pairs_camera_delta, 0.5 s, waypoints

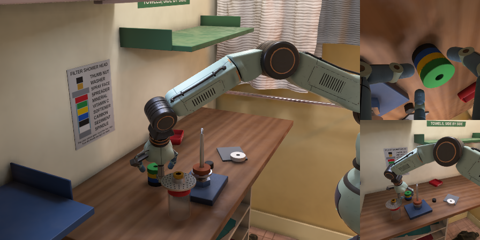R -70 169 1150, -7 73 68, -19 -68 71, 63, tips 0 -17 133, 44 25 146, -44 25 147. Base. Camera 599, -1 -94 -34

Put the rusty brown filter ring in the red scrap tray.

position x=+82 y=-93 z=-51 rotation rx=+0.1 ry=-14.1 rz=-5.0 grip=+1 thumb thumb_x=+0 thumb_y=+0 thumb_z=+0 index index_x=-1 index_y=+1 index_z=+0 middle middle_x=+0 middle_y=+1 middle_z=+0 | base forward=+0 left=+0 turn_left=+0.0
